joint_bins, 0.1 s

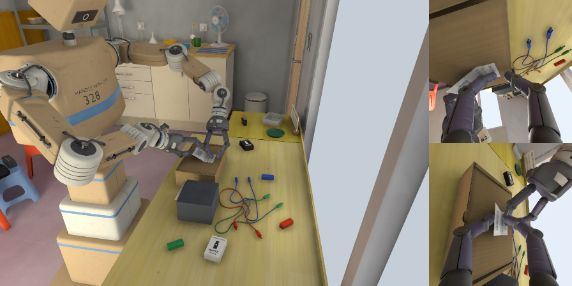R joints 66 32 -94 114 -9 -44 110, 455 -13 103, 62 59 -51, 66 -5 75, 16, tips 0 -18 146, 0 15 147. L joints 92 2 -122 48 -24 40 -34, 528 -11 87, 1 -64 -77, 96 -21 19, 13, tips 0 15 146, 0 -14 147. Torso joints 481. Base. Camera 671 -916 633, -14 87 -48, 99 16 0

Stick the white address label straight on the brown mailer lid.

128 128 129 128 126 128 130 28 128 129 128 128 128 128 128 128 128 128 128 128 128 43 128 128 128 128 128 128 128 128 128 128
